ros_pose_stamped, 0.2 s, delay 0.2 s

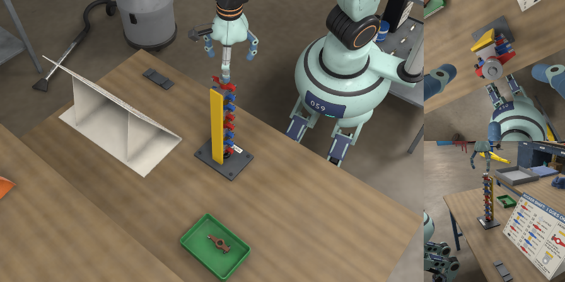R 374 -192 413, 0 0 -100, -92 -40 0, 97, tips 0 -57 147, 49 28 147, -49 28 147. Base. Camera 1076 217 1171, -49 -33 -80, -53 85 -2
pose: {position: {x: 0.3741, y: -0.1919, z: 0.4133}, orientation: {x: -0.837, y: 0.547, z: 0.001, w: 0.001}}
gripper: {position: 0.0971}
thumb: {thumb_x: 0.0000, thumb_y: -0.0569, thumb_z: 0.1466}
index: {index_x: 0.0489, index_y: 0.0282, index_z: 0.1467}
middle: {middle_x: -0.0487, middle_y: 0.0283, middle_z: 0.1465}
base: {forward: 0.0000, left: 0.0000, turn_left: 0.000}

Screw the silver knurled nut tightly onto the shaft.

pose: {position: {x: 0.3096, y: -0.1610, z: 0.4273}, orientation: {x: -0.837, y: 0.547, z: 0.000, w: 0.001}}
gripper: {position: 0.0979}
thumb: {thumb_x: 0.0000, thumb_y: -0.0571, thumb_z: 0.1464}
index: {index_x: 0.0496, index_y: 0.0286, index_z: 0.1467}
middle: {middle_x: -0.0490, middle_y: 0.0288, middle_z: 0.1464}
base: {forward: -0.0002, left: 0.0000, turn_left: 0.000}
